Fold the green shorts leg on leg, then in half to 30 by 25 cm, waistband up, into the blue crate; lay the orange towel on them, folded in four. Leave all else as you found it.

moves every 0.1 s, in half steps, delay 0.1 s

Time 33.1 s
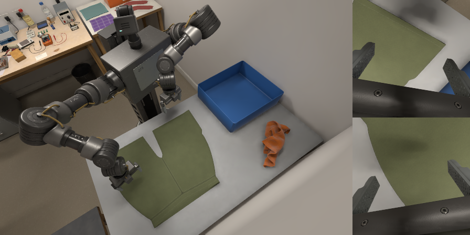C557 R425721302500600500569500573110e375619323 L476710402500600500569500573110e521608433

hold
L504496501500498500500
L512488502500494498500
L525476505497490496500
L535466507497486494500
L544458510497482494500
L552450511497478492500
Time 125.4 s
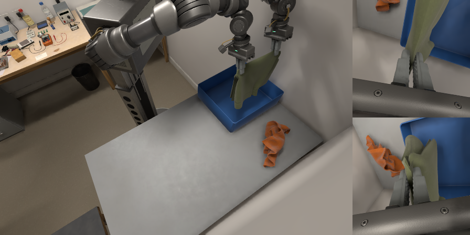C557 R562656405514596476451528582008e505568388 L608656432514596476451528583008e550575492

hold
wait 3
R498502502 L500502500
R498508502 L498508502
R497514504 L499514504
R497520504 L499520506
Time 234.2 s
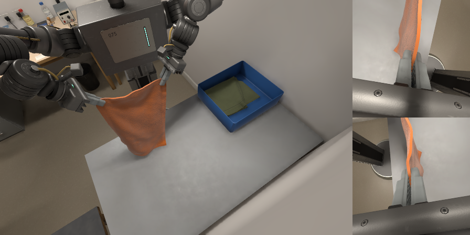C557 R426618343540586532562500421003e339553357 L472636378451581470443496582003e558559428

R476514517502496498500 L482468531510492483500
R480512519502496498500e469526494 L482472531510494485500
R482512516502498498500 L483474526508494487500
R484512514502498498500 L485476522506496487500
R485510512502498498500 L486478518507496489500e457462514
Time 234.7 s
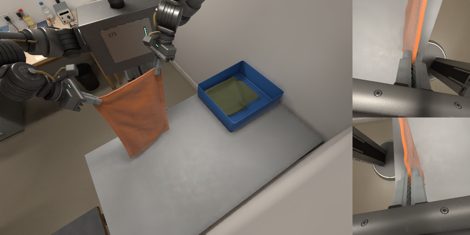C557 R421621347542584534564500423003e332559357 L467628386465590474437498578003e545545431

R487508512502496498500 L488482516507496491500
R489506511 L490486515505496491500
R493504509 L492488513503498494500
R497504506 L495490509501498496500
R499502504 L499494504502498498500
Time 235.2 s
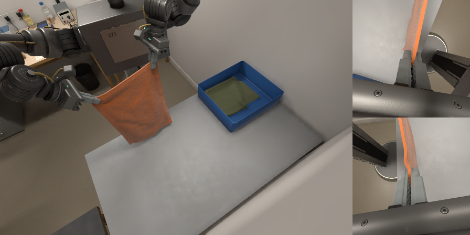C557 R418623349542583536565500424003e328561357 L464624389472593477435500576003e537537434

hold
hold
hold
hold
hold
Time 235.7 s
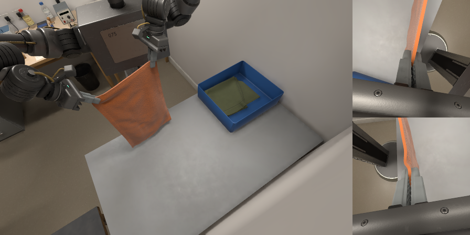C557 R418624350542583536565500424003e328561357 L464623390474594478435500576003e536537434

hold
hold
hold
hold
hold
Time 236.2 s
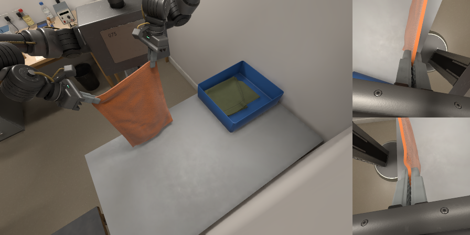C557 R418624350542583536565500424003e328561357 L464623390474594478435500576003e536537434

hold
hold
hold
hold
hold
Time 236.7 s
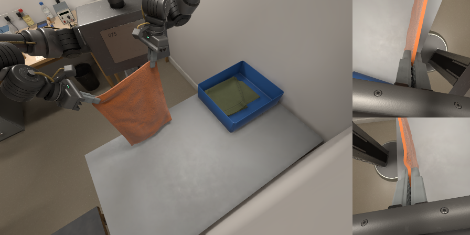C557 R418624350542583536565500424003e328561357 L464623390474594478435500576003e536537434

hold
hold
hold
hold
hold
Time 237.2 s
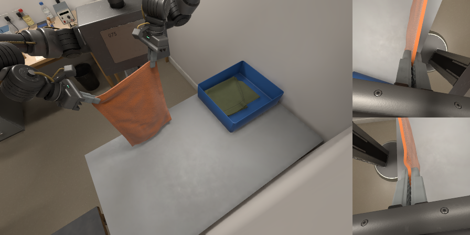C557 R418624350542583536565500424003e328561357 L464623390474594478435500576003e536537434

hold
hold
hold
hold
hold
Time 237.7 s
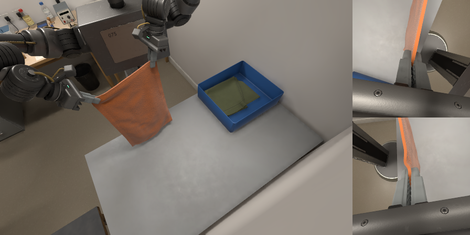C557 R418624350542583536565500424003e328561357 L464623390474594478435500576003e536537434

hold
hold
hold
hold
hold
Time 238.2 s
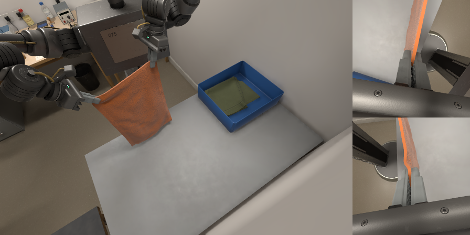C557 R418624350542583536565500424003e328561357 L464623390474594478435500576003e536537434

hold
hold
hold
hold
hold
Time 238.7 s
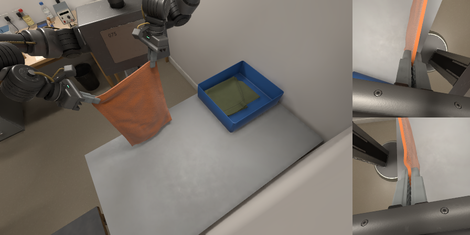C557 R418624350542583536565500424003e328561357 L464623390474594478435500576003e536537434

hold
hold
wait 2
L500500500
R500504500 L500504500
R500508500 L500508500
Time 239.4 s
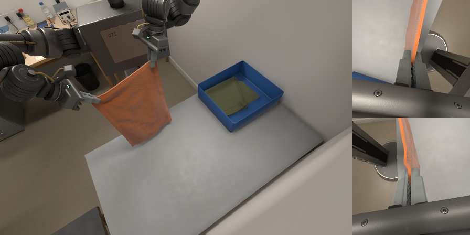C557 R418624350542583536565500424003e328561357 L464623390474594478435500576003e536537434

R500516498 L502514500
R502520498 L502520498
R503524496 L503526496
R507526493 L507528493
R512528486 L514526486
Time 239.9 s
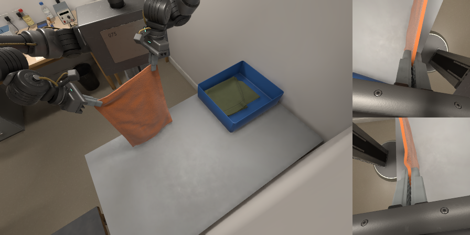C557 R418628350542583536565500424003e328563356 L464628389474594478435500576003e536538431

R517526480500500498500 L519526479
R523524473 L525524475498500500500
R526522470 L526522470e516518486
R528522468500500500500 L528520468e517518488
R528522468 L528522468e516520486
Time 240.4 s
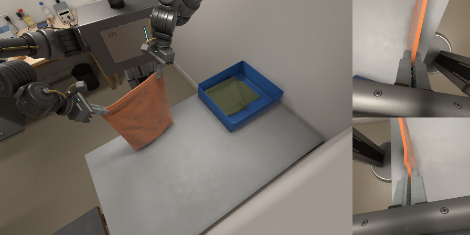C557 R423634344543583536565500424003e333565351 L469634383474594477435500576003e539543426

R528522470 L526524470e518522486
R526524470 L527524472e518522486
R525526473 L527524472e518524484
R525526473 L525526473e518524484
R525528473502500500500 L525528473500500502500e516524484
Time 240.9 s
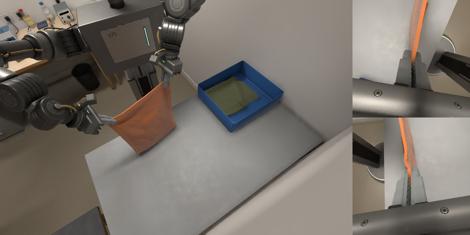C557 R430640336543583536565500424003e342567346 L476640376474594477435500576003e543549422

R525528473 L525528473
R525530473 L525528473
R523530473 L523530473498498500500
R523530473 L523530473
R523530473 L523530473
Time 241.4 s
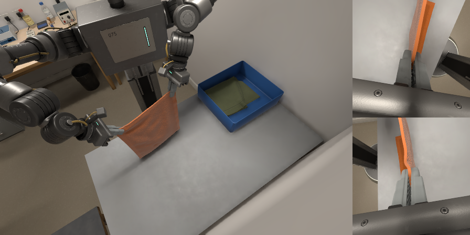C557 R436647329543582537565501424003e351571341 L482648369473593477435500576003e547555418

R523530475500500498500 L523530475
R523532475 L523532475
R523532475 L523530475
R523530473 L523530475
R523530475 L523530475
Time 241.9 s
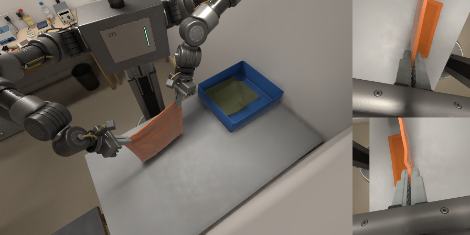C557 R441655323544582537565500424003e358577337 L487655362473593477435500576003e550562414

R523530475 L523530475498500500500
R523532475 L523530475e507522489
R523532475 L523532475e507522489
R521532475 L523532475e507524489
R521532475 L523532475e506528487
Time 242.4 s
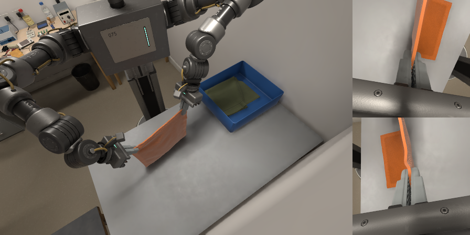C557 R447663316544582537565500424003e367582334 L493663356472593476435500576003e552568411

R523532473500500498500 L523532473e509526489
R523532475 L523532473
R523532475 L523532475e513536488
R521532475 L521532475498500502500e517544492
R523532475 L521532475e515542492
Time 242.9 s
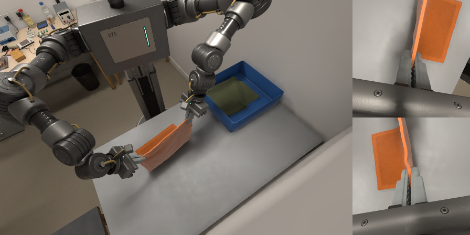C557 R452671310544581538565500424003e376589332 L498671349472593476435500576003e554575408

R523532477 L523532475e509534491
R523532477 L523530475
R521532475 L521532477
R519532477 L519532477
R519530477 L519528477
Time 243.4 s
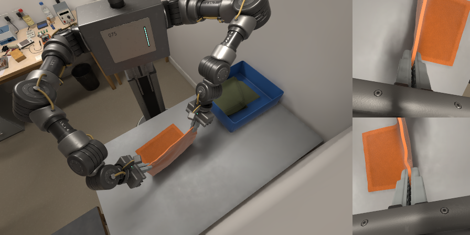C557 R458679304544581538565500424003e386598331 L504679343471593476435500576003e556584405

R517526480 L518526482
R516524482502500500500 L516522484
R512518486 L512520486
R511516491 L510516487e503522496
R507512491 L507512491e508526499
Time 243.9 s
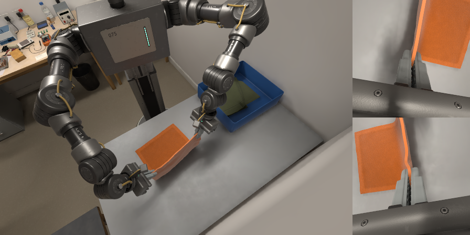C557 R462685299544581538565501424003e395606332 L507685339471593476435500576003e556589403

R505510493 L505508493e508522501
hold
L502502500
hold
hold
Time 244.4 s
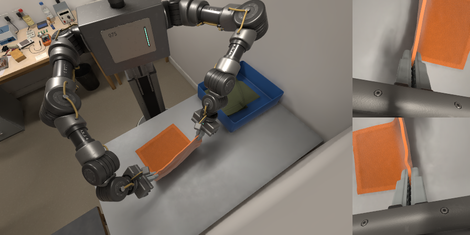C557 R463687298544581538565500424003e398609333 L508687337471593476435500576003e557593402

R500500500
hold
hold
hold
hold
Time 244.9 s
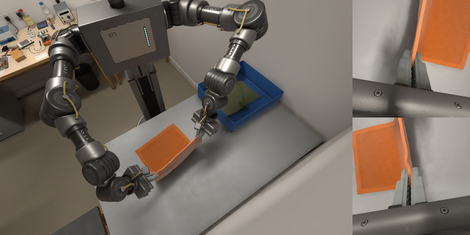C557 R463687298544581538565500424003e398609333 L509687337471593476435500576003e557593402

hold
hold
hold
hold
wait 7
R497502504 L496500503
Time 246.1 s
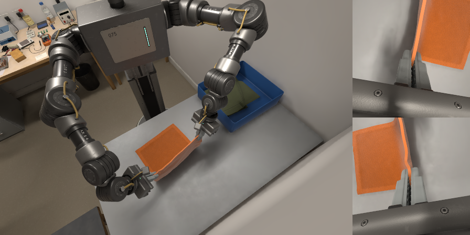C557 R463687298544581538565500424003e398609333 L508687338471593476435500576003e557593402

R493502509498500498500 L495502507498498500500
R489504511 L491504511498498498500
R488506514498502498500 L490506515
R486508518498502498500 L486508518498500498500
R484510520498502498500 L484510520497498496500
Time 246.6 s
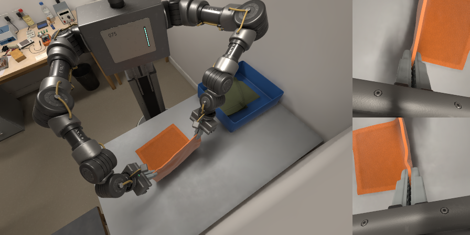C557 R461688300546581537564499423003e393608332 L507688340472593475434501576003e557593403

R481512525496502499500 L481512523496498497500
R480514529496502499500 L479514527496498497500
R476518529496504497500 L478518531496498497500
R476520531496504497500 L476522533496498497500
R476524533496504497500e445510493 L476526531495498495500
